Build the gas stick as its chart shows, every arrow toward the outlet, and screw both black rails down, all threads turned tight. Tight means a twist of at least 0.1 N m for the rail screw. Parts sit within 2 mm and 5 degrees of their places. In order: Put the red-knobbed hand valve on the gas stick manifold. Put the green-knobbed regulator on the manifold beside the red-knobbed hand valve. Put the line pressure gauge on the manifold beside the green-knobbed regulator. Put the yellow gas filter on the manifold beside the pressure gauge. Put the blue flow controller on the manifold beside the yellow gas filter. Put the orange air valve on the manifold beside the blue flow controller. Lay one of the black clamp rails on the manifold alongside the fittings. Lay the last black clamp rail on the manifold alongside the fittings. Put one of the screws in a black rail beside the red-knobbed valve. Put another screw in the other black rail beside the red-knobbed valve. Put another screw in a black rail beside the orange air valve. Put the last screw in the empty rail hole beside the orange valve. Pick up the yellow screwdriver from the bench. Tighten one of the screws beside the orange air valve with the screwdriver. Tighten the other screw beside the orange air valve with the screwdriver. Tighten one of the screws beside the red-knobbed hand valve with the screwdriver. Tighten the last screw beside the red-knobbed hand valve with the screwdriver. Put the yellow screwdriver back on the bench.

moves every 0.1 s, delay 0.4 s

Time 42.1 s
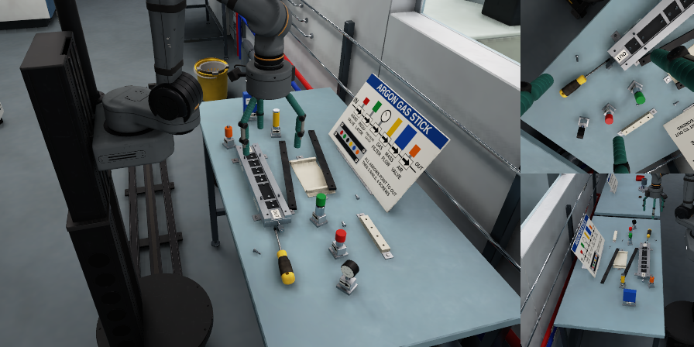C536 R503642472499600500475500597128e450547486

hold
B500499494
B500498480
B500497463
B500495449
B500494441
B501494441
B501495450
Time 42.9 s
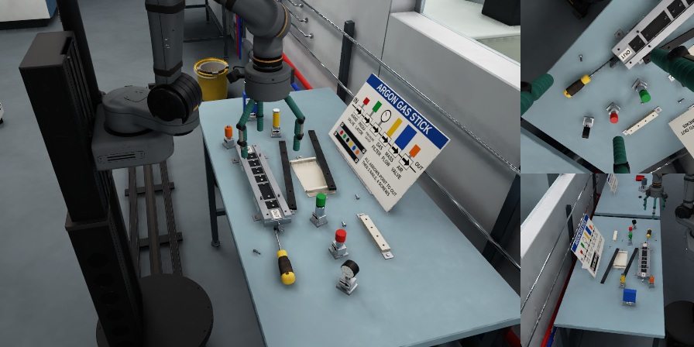C536 R502642467499600500479500598128e450547485

B500497464
B500499482
hold
hold
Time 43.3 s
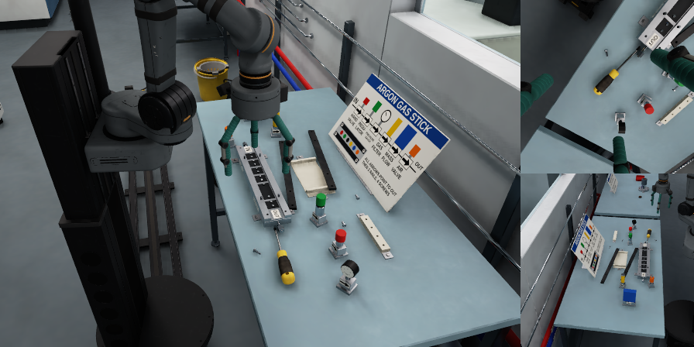C536 R495642447499600500496500600128e447547474

hold
hold
R509502501500494500500
R519506502500486500460
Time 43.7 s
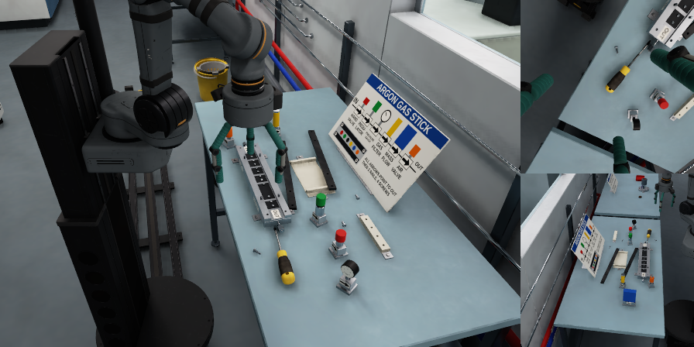C536 R492642442499600500501500600128e445547470

R532515504500478500460
R541523504500473500460
R545528504500469499460
R546530505500467499460
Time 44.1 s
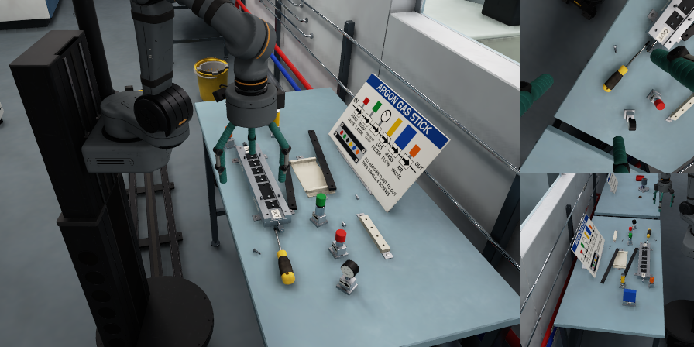C536 R495643442499600500494500600128e446547469

R547531506500467499460
R548531506500467498460
R548531505500467498460
R547531504499468498467
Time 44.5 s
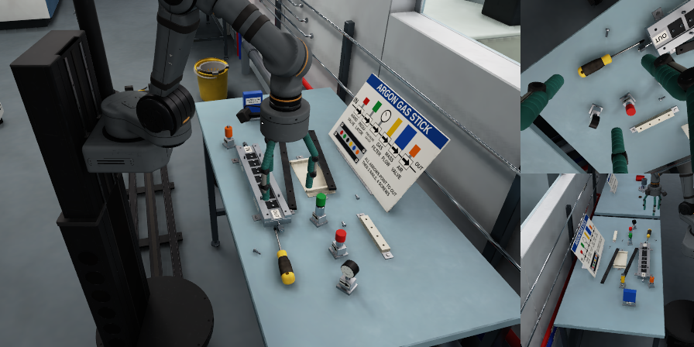C536 R512654444498600501454499589103e463549464

R544534504499470498500
R540536504500472498500
R530535503500479498500
R519533501500487498500
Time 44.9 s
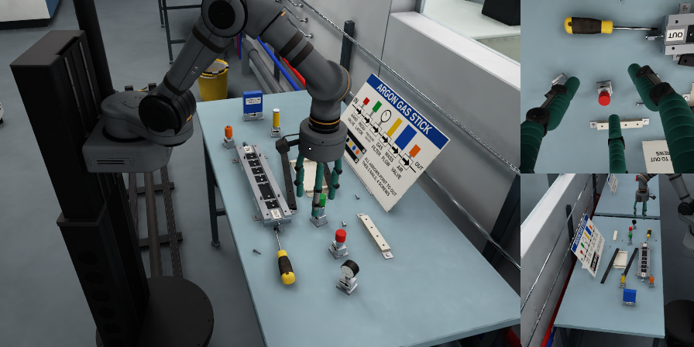C536 R533668446498600501417498555067e484559461

R510525500500493498500
R504517499
R501509499
hold
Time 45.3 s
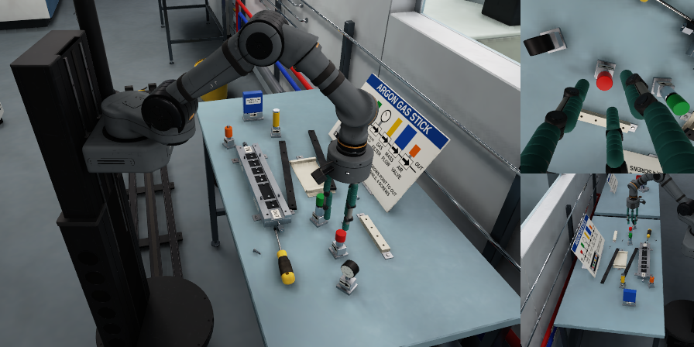C536 R548683448498600501402498522048e501573460

hold
hold
R499510500
R498520501499500501500
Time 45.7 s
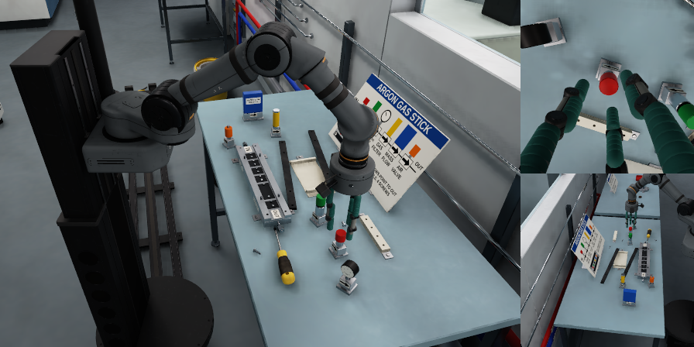C536 R550690448500600501402500518048e504579459

R499522501
R500517500
R500509499
hold
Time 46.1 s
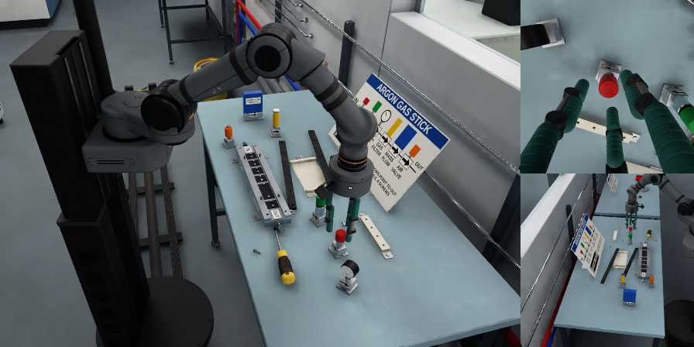C536 R549693448500600500402500518048e505579459

hold
R500500501500500500460
R500500501500500500460
R500500500500500500460
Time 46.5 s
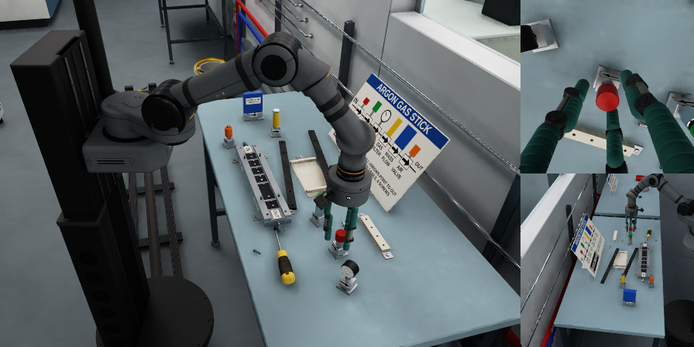C536 R549699448499600500402499518048e508584459

R500499500500500500460
R500500500500500500465
R500500500
hold
hold
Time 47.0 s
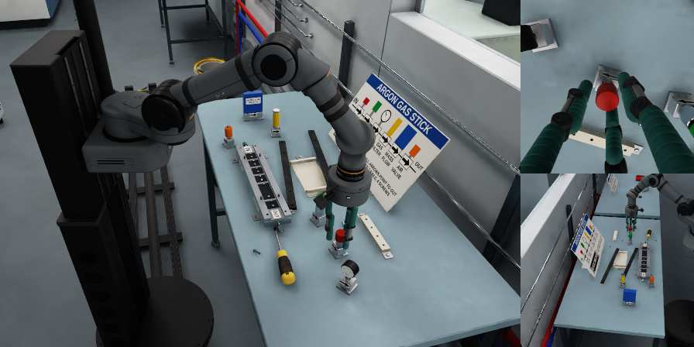C536 R549699448499600500402499518035e508584459

hold
hold
hold
hold
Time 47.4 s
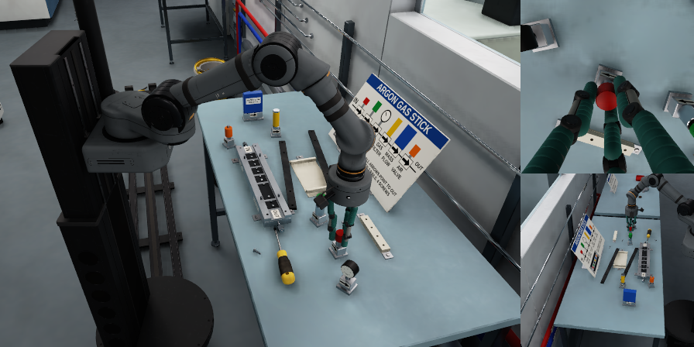C536 R549699448499600500402499518026e508584459

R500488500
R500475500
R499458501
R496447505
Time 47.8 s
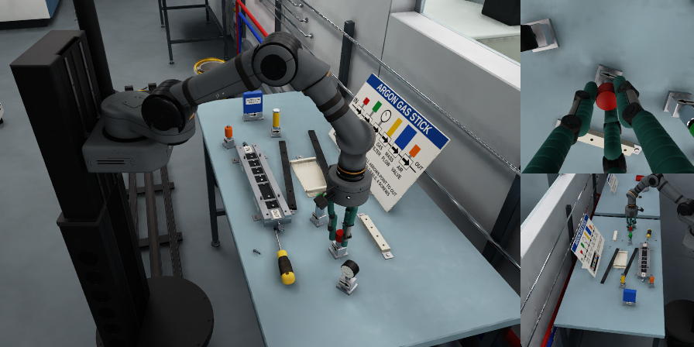C536 R549699448499600500402499518026e508584459

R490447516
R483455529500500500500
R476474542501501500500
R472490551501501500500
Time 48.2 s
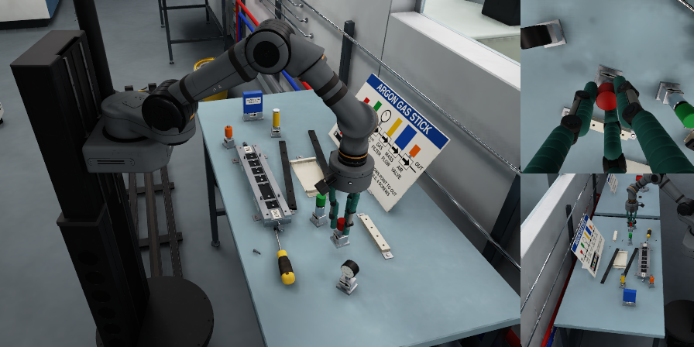C536 R549685448499600500402499518026e504578460

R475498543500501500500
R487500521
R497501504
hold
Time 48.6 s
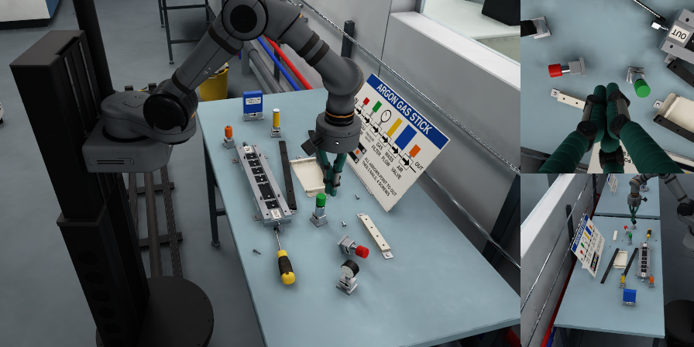C536 R541669463501600500402501519002e493563468

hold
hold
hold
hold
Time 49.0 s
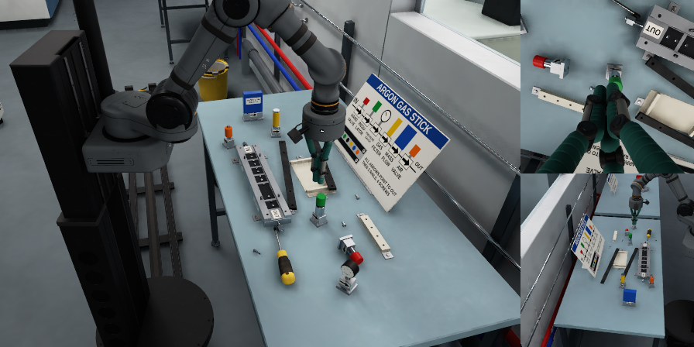C536 R536669471501600500402501520002e488559474

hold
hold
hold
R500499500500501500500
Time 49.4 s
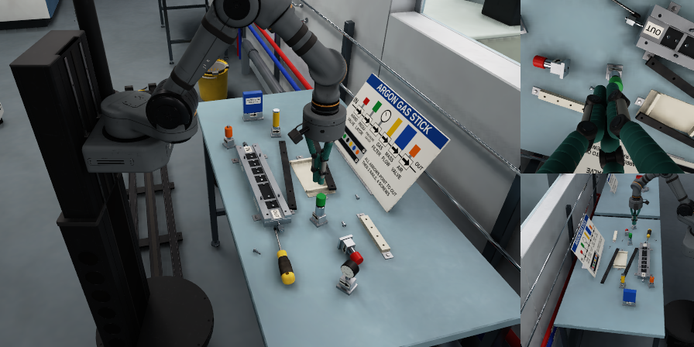C536 R536669471501600500402501520002e488559474

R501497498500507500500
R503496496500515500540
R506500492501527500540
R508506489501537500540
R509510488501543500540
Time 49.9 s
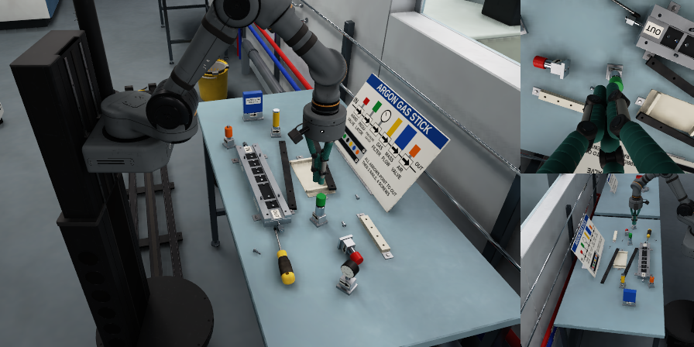C536 R536669471501600500402501522002e488559474

R510510488500544500535
R509510488500545500500
R509510488500545500500
R509510487501545500500
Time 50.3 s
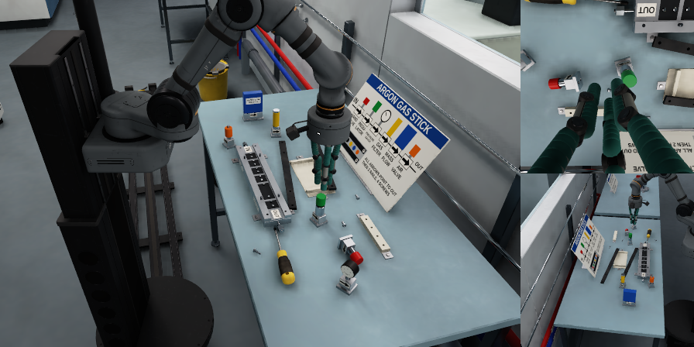C536 R539670467501600500422500563022e490560473

R510510487501545500500
R510510487500545499500
R509510488500545499500
R509510488500545500500
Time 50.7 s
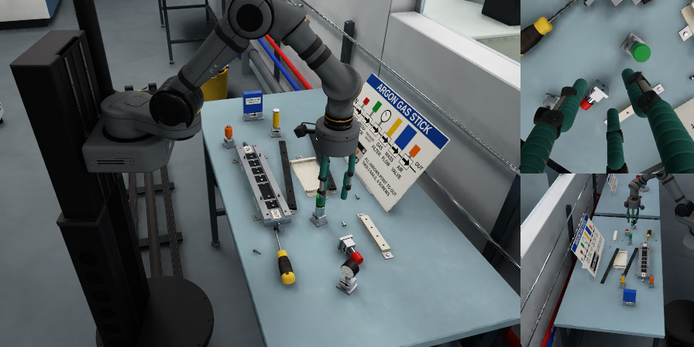C536 R543674462500600500479500598052e496564471

R509510487500545500500
R510510488500545500500
R510510487500545499500
R509510487500544499500
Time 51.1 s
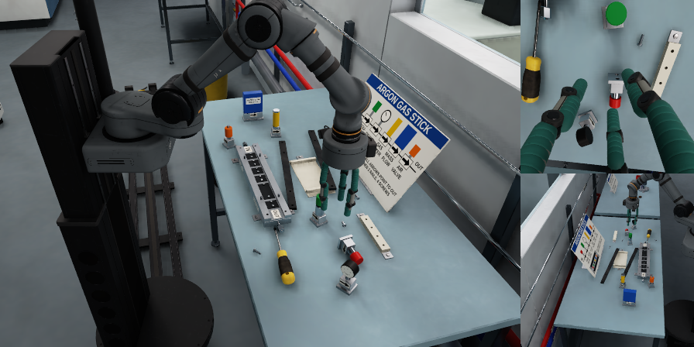C536 R547679456500600501547499588052e500568469

R509510488500544500500
R509510488500545500500
R510511487500545500500
R509510487500545500500
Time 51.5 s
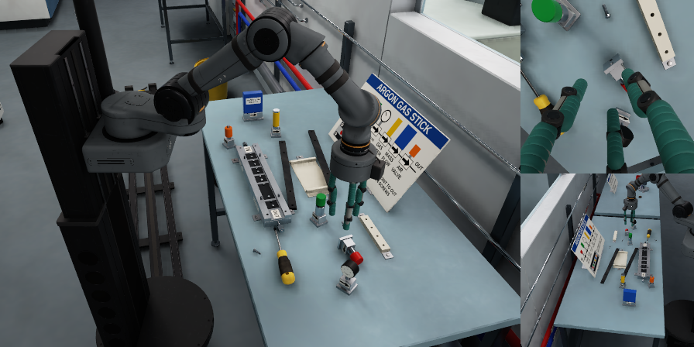C536 R551684450500600500592500538052e505574466

R509510488499545499500
R509510488499545499500
R510510488500543500500
R508513489500537500500
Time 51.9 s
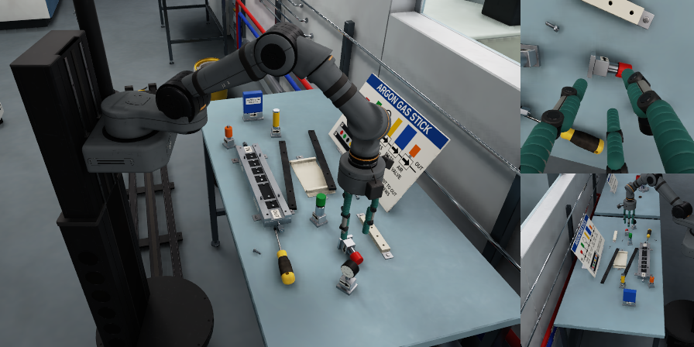C536 R555688445500600501596501471052e509580464

R507517491500530499500
R504518495500518499500
R502516499
R501509500499501500500
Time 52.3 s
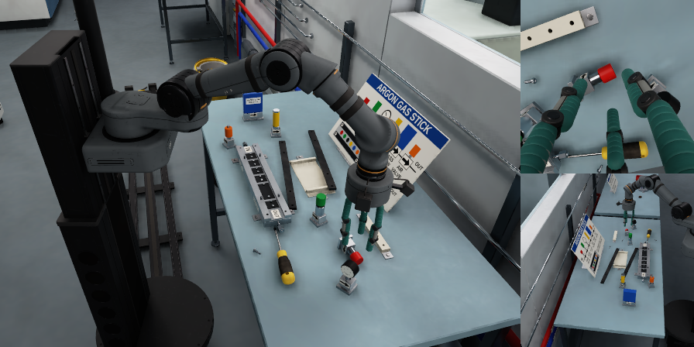C536 R559693440499600500557501418052e512588462

hold
hold
hold
hold
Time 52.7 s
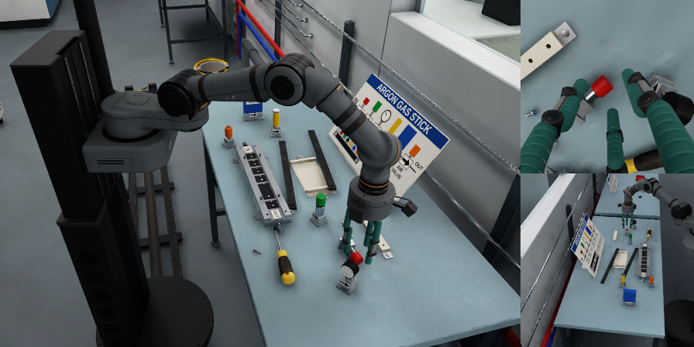C536 R560700438500600500538501407052e514595460

R500503500
R500505500
R500506500
R500505500
R500505500
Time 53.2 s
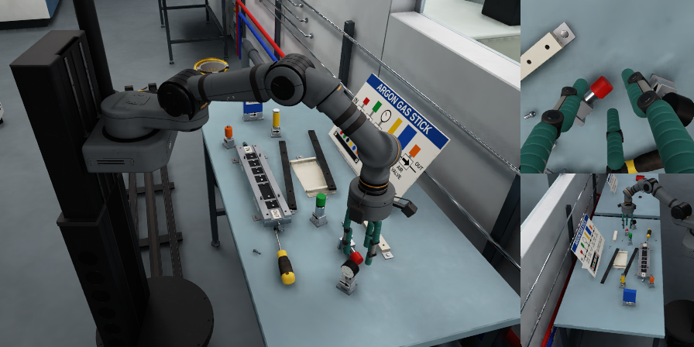C536 R560700438500600500537500407052e515596460

R500506500
R500506500
R500506500
R500505500
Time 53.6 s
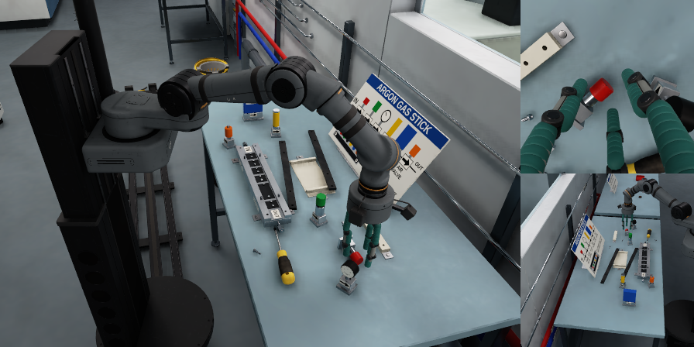C536 R560703438500600500538500407052e515597460

R500505500
R500506500
R500506500
R500506499
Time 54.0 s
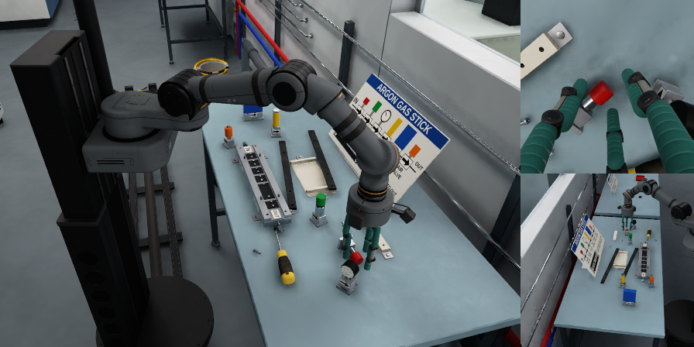C536 R560705438500600500538500407052e516599460

R500505499
R500505500
hold
hold
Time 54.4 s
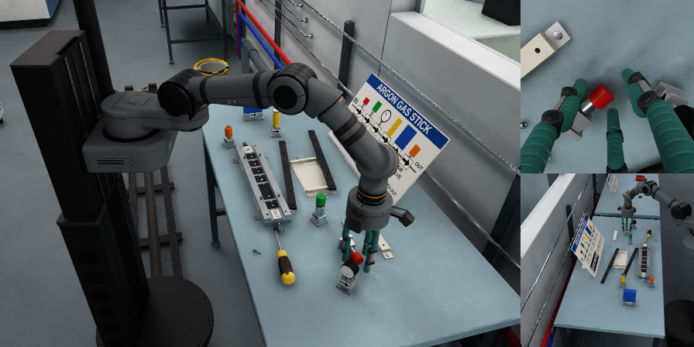C536 R560708438500600500538500407052e516601460

hold
R500500500500500500478
hold
hold
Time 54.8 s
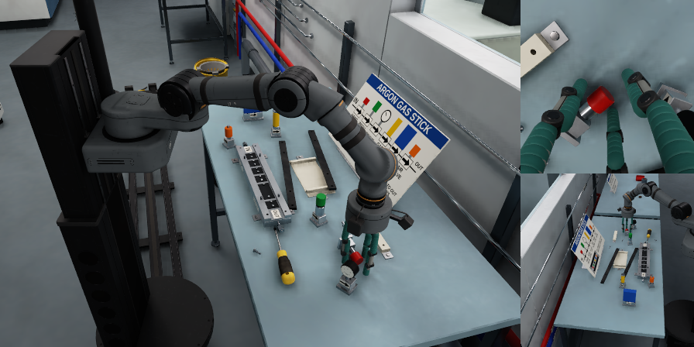C536 R560710438500600500538500407052e516602459

hold
hold
hold
hold
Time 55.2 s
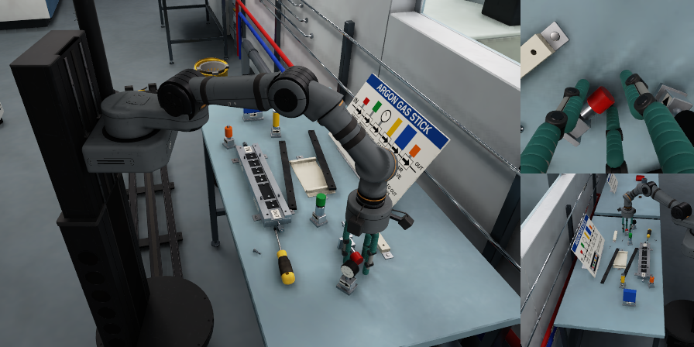C536 R560710438500600500538500407043e516602459

hold
R499492502497500498500
R497484505493500497500
R496479510491500497500
R495480512491500497500
R494483513490500497500
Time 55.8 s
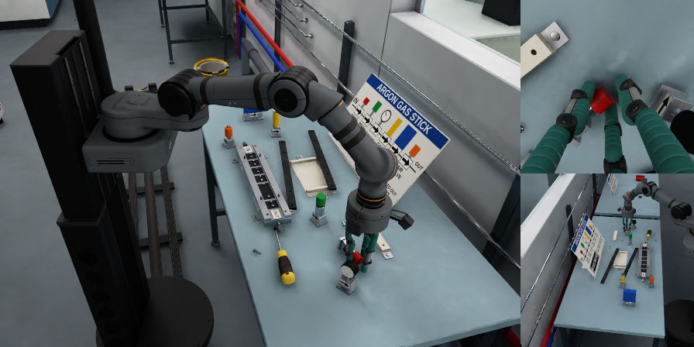C536 R560710438500600500538500407032e516602459

R493485515490500497500
R493487518490500497500
R492490519490501497500
R492494520490501497500
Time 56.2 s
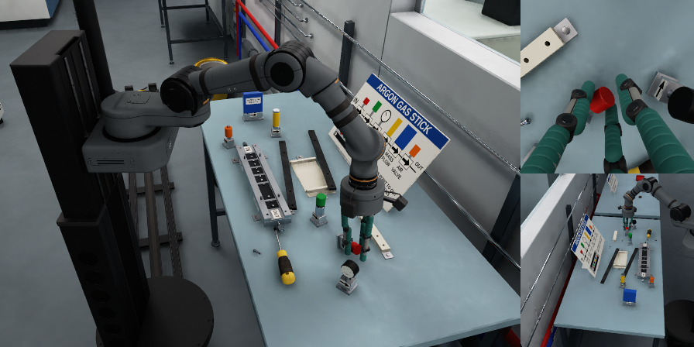C536 R559702441505599488537487408033e514590469

R492497520491500497500e489501538
R493499518492500497500e484511539
R493500514492501497500e481516536
R495500508e487512522
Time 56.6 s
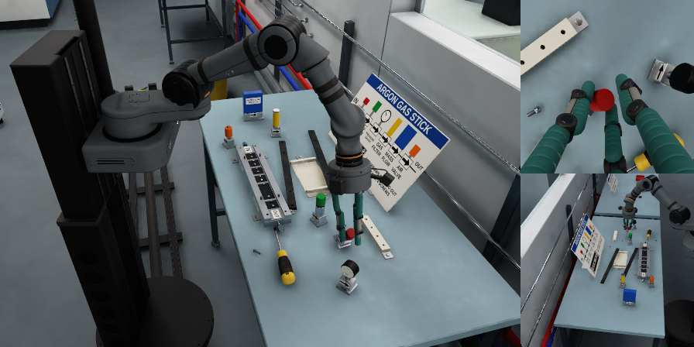C536 R556697449511596473536471411033e510582483

hold
hold
hold
hold
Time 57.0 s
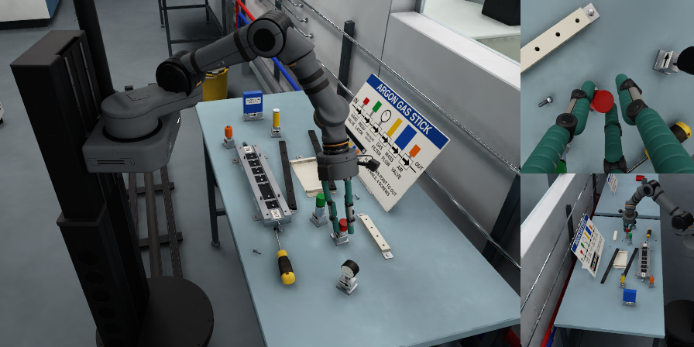C536 R553697457516591462534459415033e504585499

hold
R500501500
R500503500
hold
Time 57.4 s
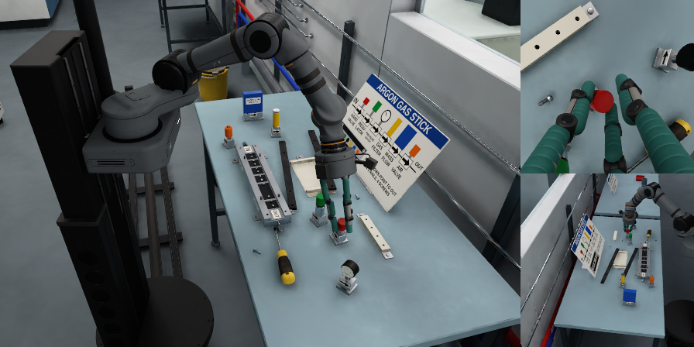C536 R552697457516591461534458416032e503586501

R500500500
hold
hold
hold
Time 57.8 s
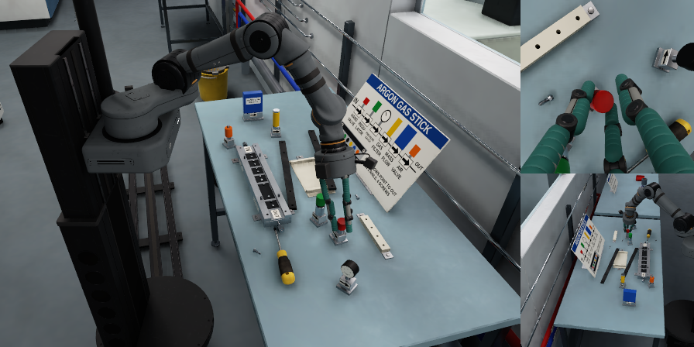C536 R552697457516590461534457416032e503586501

hold
hold
R500500500500500500520
hold
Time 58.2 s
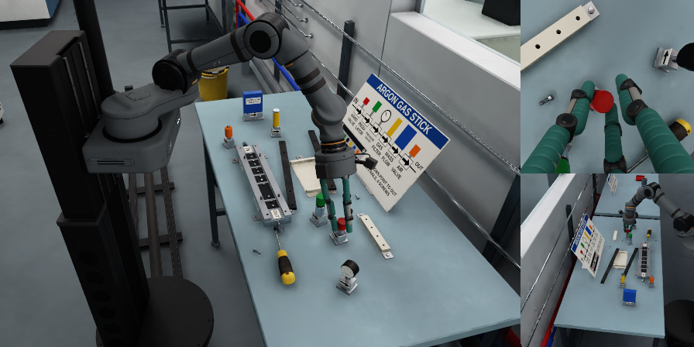C536 R552697457516591461534458416032e503586501

hold
hold
hold
hold
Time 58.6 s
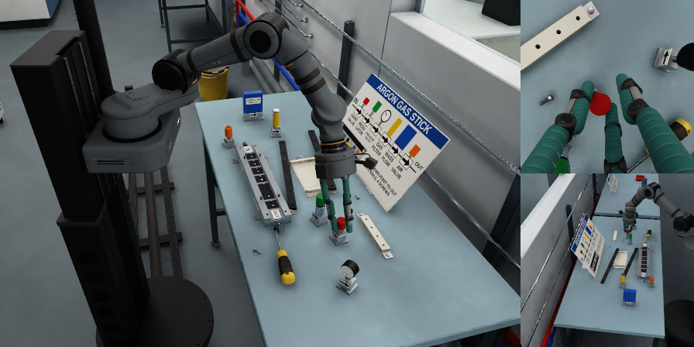C536 R552697457516590461534457416037e503586501

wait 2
R499492503
R497483507e491489508
R496476508504500502500e491485503
R496475506509501504495e495480492
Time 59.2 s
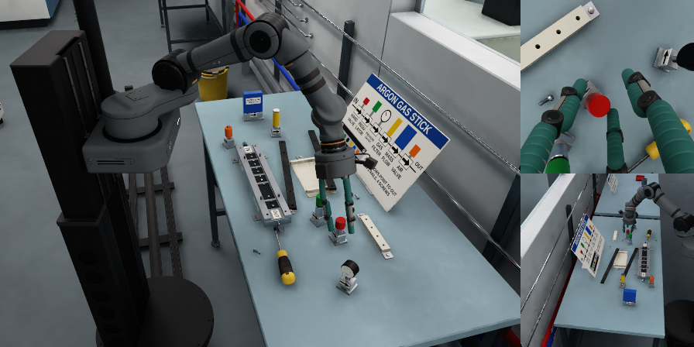C536 R552697457516591461534457416053e503586501

R498485503516502506500e506483475
R499498500522502508500
R501504499522502508500
R501506501518502506500
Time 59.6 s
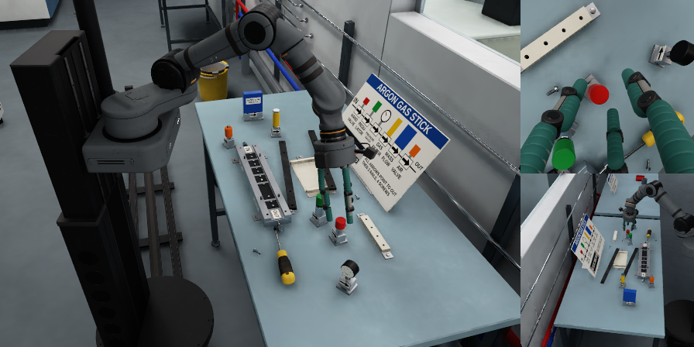C536 R551689460514592464534461414053e500582503

R500508502513501504500
R500509501508500502500
R500506500
hold
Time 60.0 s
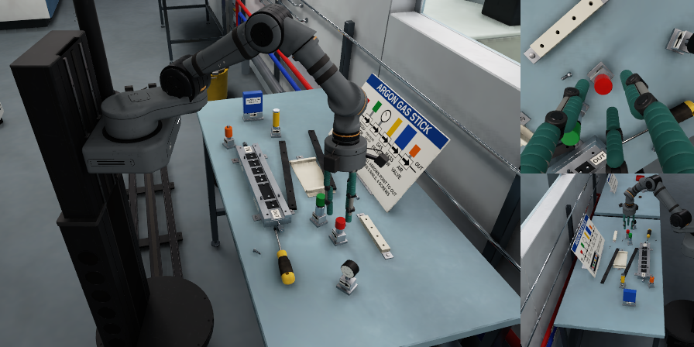C536 R551687460503599490533490406048e504578490

R500500500
hold
hold
R500503500
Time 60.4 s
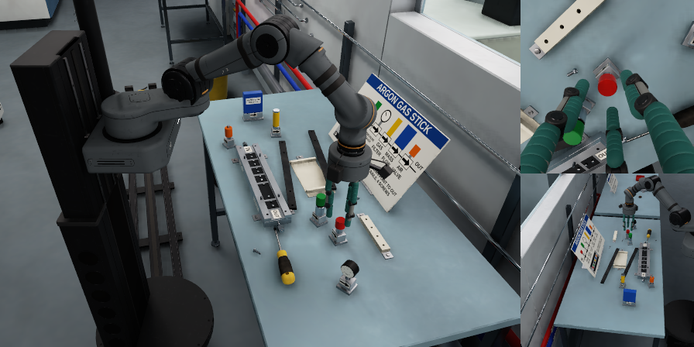C536 R551690460500600500533500406048e507582482

R500505500
R500506500
R500506500
R500506500500500501500
